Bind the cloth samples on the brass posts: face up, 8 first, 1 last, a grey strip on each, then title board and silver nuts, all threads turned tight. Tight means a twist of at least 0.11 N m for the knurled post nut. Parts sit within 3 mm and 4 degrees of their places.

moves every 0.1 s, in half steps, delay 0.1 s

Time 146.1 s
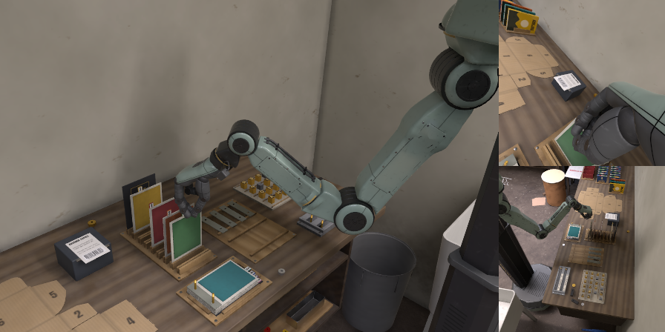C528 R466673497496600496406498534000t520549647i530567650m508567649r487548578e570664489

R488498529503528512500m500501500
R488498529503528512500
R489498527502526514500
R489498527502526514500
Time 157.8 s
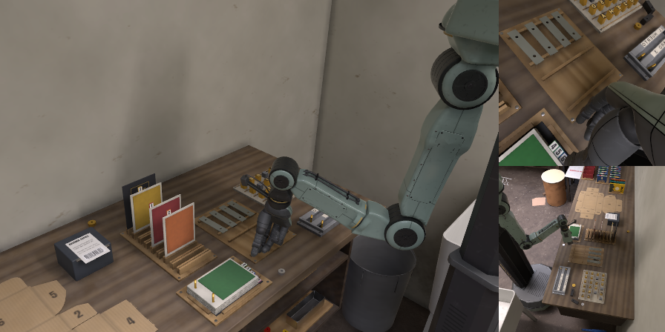C528 R512709503467584458534553578049t519514651i527602653m506563632r487548579e605674488

Rt501479497i494516496m501494468
Rm501499486
Rm500498494
hold
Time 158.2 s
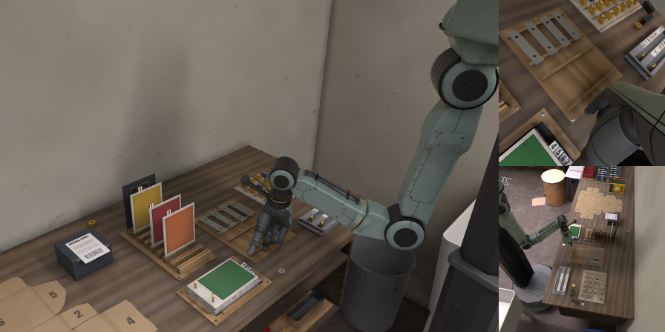C528 R512709503466584458534553578081t520488648i520623649m508553592r487548579e605674488

R498500504500496500500t500505501i500496501
R491500511498488500500t500508501i500493501m500500499
R483500522496476498500t500511501i500491501
R474502533494462497500t500510500i500493499
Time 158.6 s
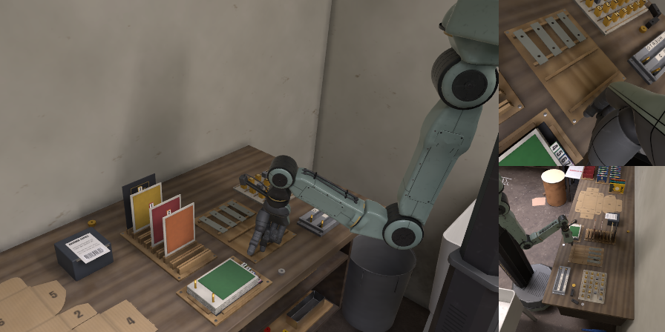C528 R511709505470584455529554579071t520494649i520614651m508552590r487548579e604674489

R467502538494454497500t500510500
R465502540494450497500t500511500
R463500540494450499500t500510499i500497499
R463500540494448501500t500510493i500493500
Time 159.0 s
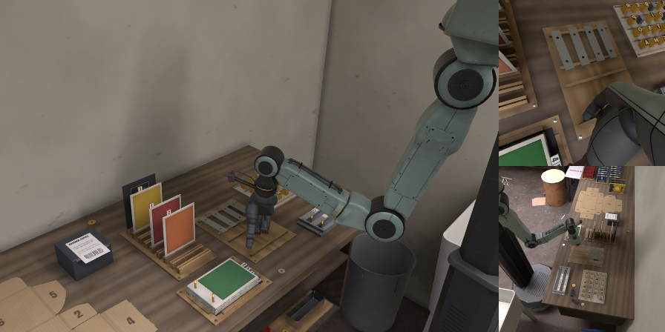C528 R505709513490582443501557582055t520507649i520609650m508552590r487548579e594672493

R465502538494448503500t501511485i500490496
R465502538494448503500t502510482i500490490
R465500538495448505500t501506488i501490485
R467500536495448507500t501505494i502491485
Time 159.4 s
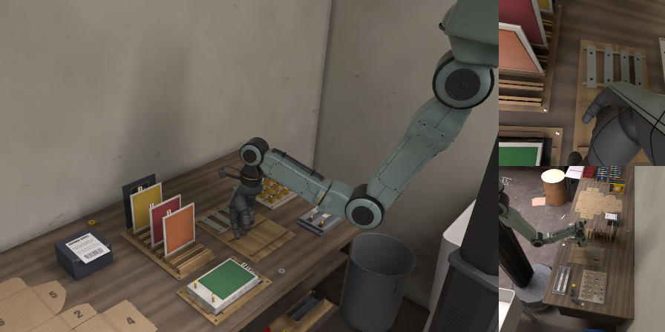C528 R498710521513578439469562572034t522521632i520596643m508552590r487548579e582668501

R468502534495446509500t500507498i502491490
R468502532495446511500i502491496
R468502532494448513500t500501499i500497499
R470502533494450513500t500502500i500497500
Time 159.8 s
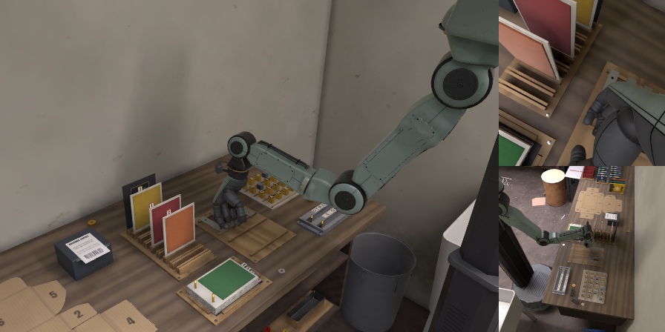C528 R492710529531577444439561550021t522528629i523584631m508552590r487548579e572662509

R472502531496450516500t500497500i501495499
R472502529498448518500t501506498i502489497m500500497r500501498
R475502527498448520500t500502500i500499500m501500500r500500501
R475502527497450522500t501502499i500499500m500500501r500500501
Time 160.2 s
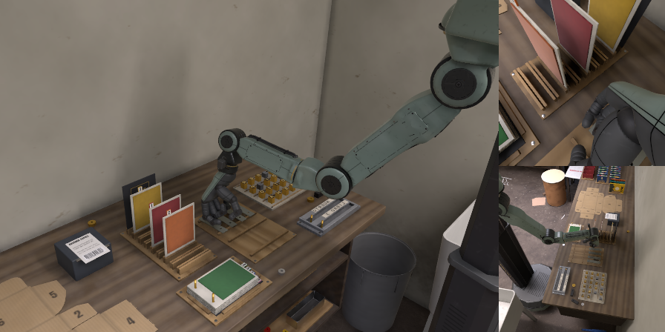C528 R487711536541579455420555523019t522528629i523579630m508552589r487548579e564655516

R477504525497452522500t500500501i499505502
R479502526499452524500
R481500524501452526500
R481502522501454526500
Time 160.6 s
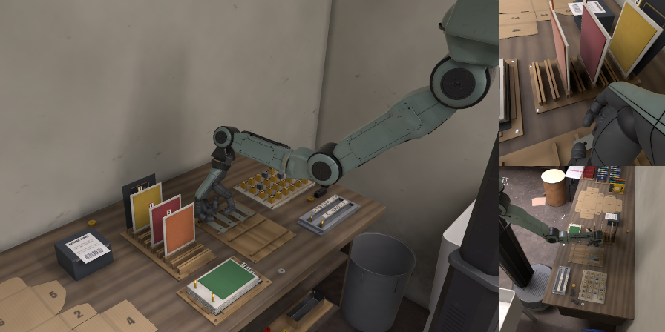C528 R482712542543585470410541489017t522531629i523581631m508552590r487548580e558648523

R483502520501454528500
R486502518502454531500
R488502517504456531500
R490502517506456531500
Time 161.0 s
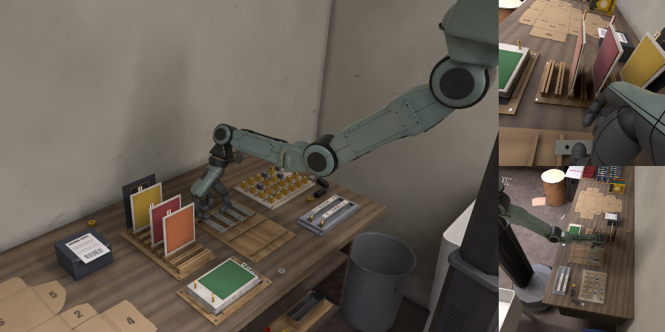C528 R477713547532594484412522457017t522531629i523582631m508552590r487548580e555644527

R492502515506458533500
R497504512506460535500
R499510506507468527500
R500518504504482517500
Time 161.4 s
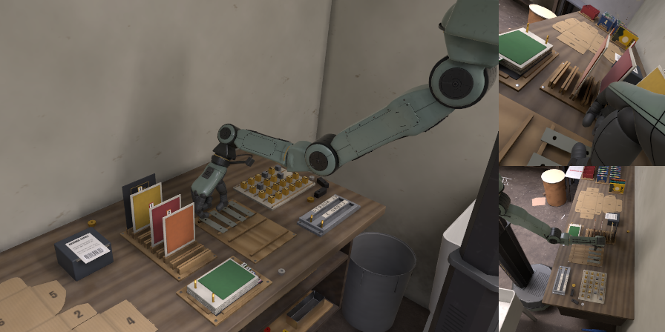C528 R475714551508600497429503429017t522531629i523582631m508552590r487548580e557644529

R500524502503490508500
R500526500501492506500
R500518500501494506500
R502508502
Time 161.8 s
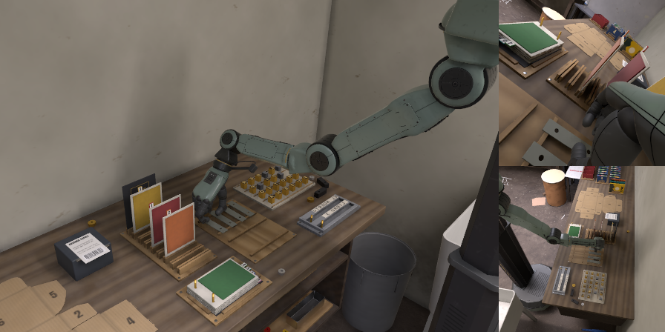C528 R474719551501600500435500424017t522531629i523582631m508552590r487548580e558644529

hold
hold
hold
R500506498
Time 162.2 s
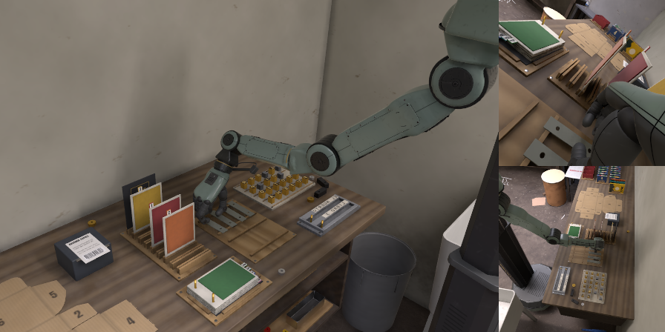C528 R474719552500600500436500423017t522531629i523582631m508552590r487548580e558645529

R500514498
R500520500
R500522500
R500520500
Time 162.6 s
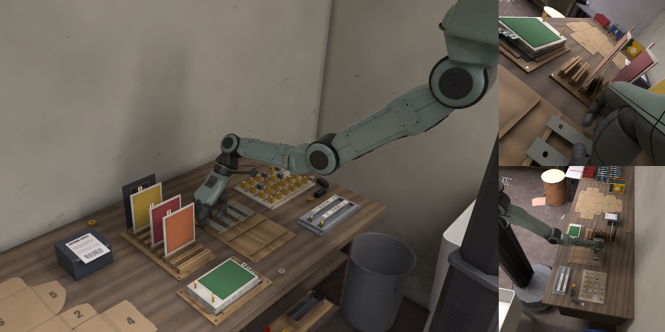C528 R474723552500600500436500423017t522531629i523582631m508552590r487548580e557644530

R500514500
R500508500
hold
hold
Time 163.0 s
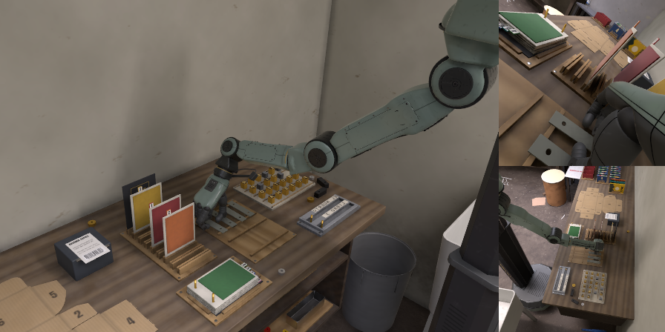C528 R474725552500600500436500423017t522531629i523582631m508552590r487548580e556643530

hold
Rt500503500i500496500
Rt500505500i501495500
Ri501495499
Ri501494499
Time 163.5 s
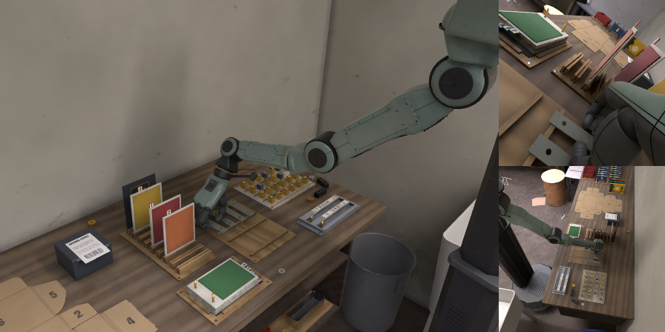C528 R474725552500600500436500423012t522534628i523578631m508552590r487548580e556643530

Ri500495500
Rt500501500i500495500
Rt500498500i500500499
Rt500501499i500499499m500500498r500500498
R500498500i500498499m500499496r500500496
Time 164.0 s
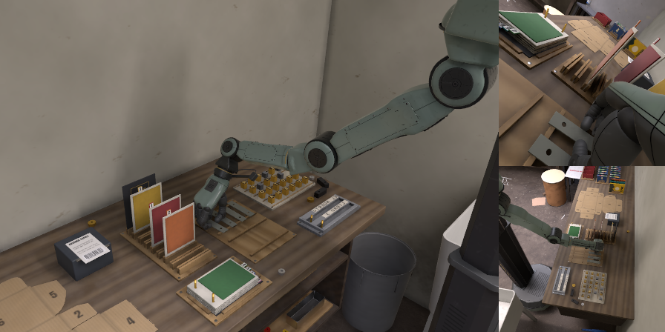C528 R474725551500600500436500423009t522535628i524574630m508552590r487548580e556643530

R500492500t500503499i500497499
R502486496i500496499m500500496r500500496
R509480491t500503499m500500496r500500497
R519480480500502500500i501496498r500501497
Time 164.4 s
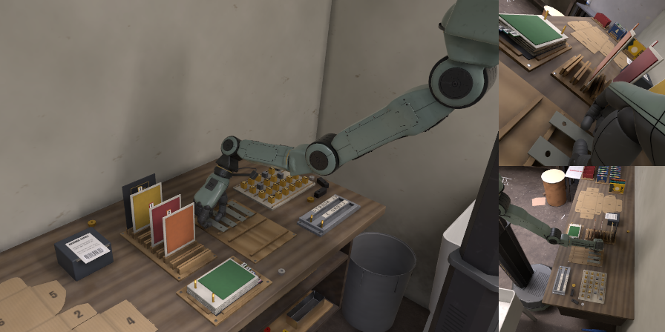C528 R475723551500600500436500423007t522536628i524574631m508552585r487548575e557644529

R532484468m500500497r500501497
R541488459m500501498r500501498
R548490451
R553490444498502498500
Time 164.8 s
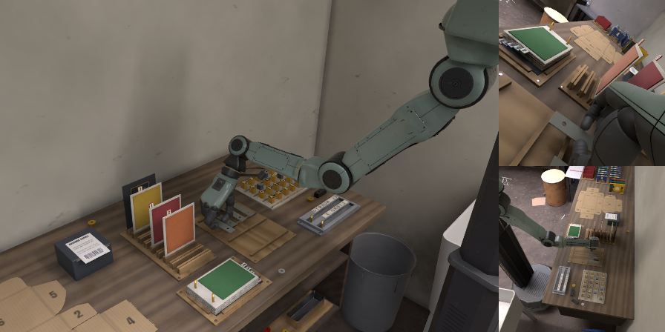C528 R482720544499600500435500424008t522536629i524573630m508552581r487550572e566654522

R558490439
R565488433500502500500
R571488428500502500500
R572486424498502498500
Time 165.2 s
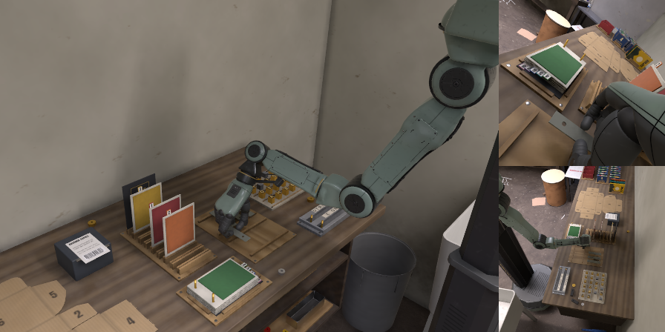C528 R495717530499600501434500425008t522536629i524573630m508553581r487550572e581665510

R566486421498502498500
R536488416498502498500
R500490413
R468492412
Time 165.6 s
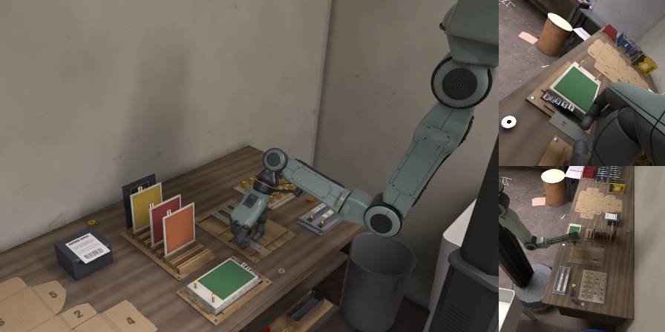C528 R505714514500600501433500426008t522536629i524573630m508553581r487550572e595672498

R449492409
R439492408
R439492408
R440492410
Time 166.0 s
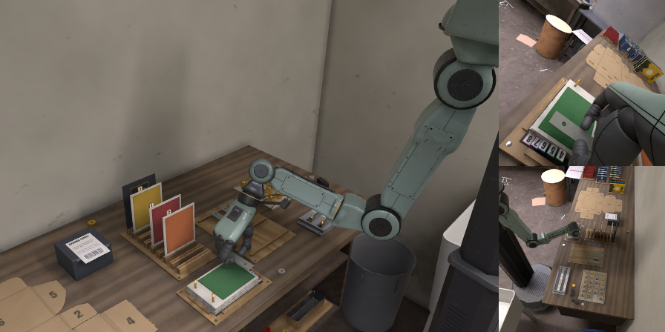C528 R494712492501600501433501426008t522536629i524573630m508553581r487550572e592671494

R440490412
R450492429
R466496451
R483498476
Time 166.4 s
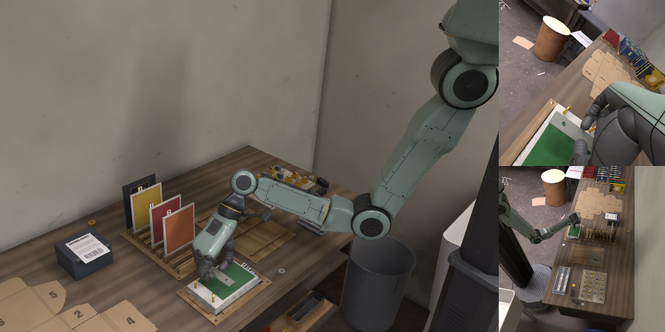C528 R483711477501600500433501426008t522536629i524573630m508553581r487550572e583669491

hold
R500498500
hold
R498500498
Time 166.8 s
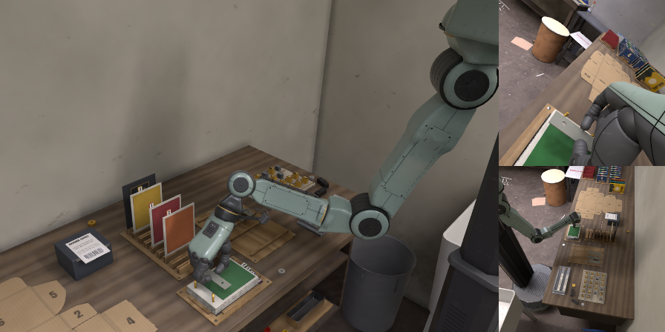C528 R481710473501600500433500426008t522536629i524573630m508553581r487550572e581668490

R491502489507500495500
R481504477515500490500
R477504473513500492500
R481504476
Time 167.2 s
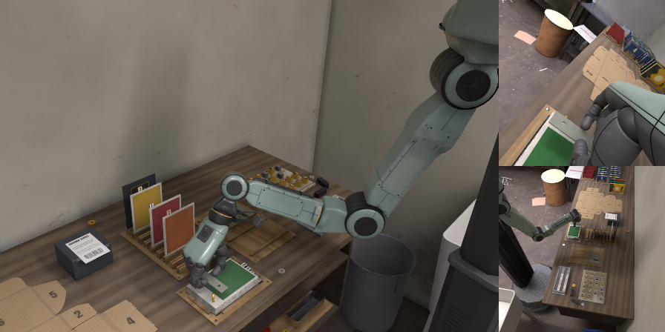C528 R478711470505600506433508426008t522536629i524573630m508553581r487550572e577667489

R488506486
R493506493500500500500
R496508498
R498508498
